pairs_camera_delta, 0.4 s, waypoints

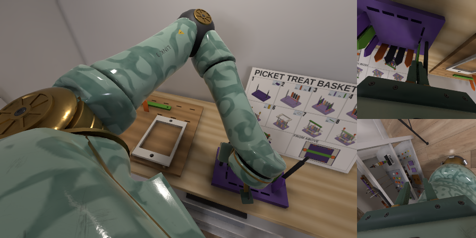R 240 769 417, 21 7 97, -37 93 1, 34. L 175 111 484, 17 16 97, -95 -23 21, 4. Base. Head 54 47. Camera 1368, 0 -69 -73

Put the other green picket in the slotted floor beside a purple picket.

R: position x=+0 y=+0 z=+0 rotation rx=+0.3 ry=+0.1 rz=+0.4 | L: position x=+0 y=+8 z=+9 rotation rx=-0.1 ry=+0.1 rz=+0.0 grip=-4 | base forward=+0 left=-1 turn_left=+0.0 | head pan=-0.6 tilt=+0.1
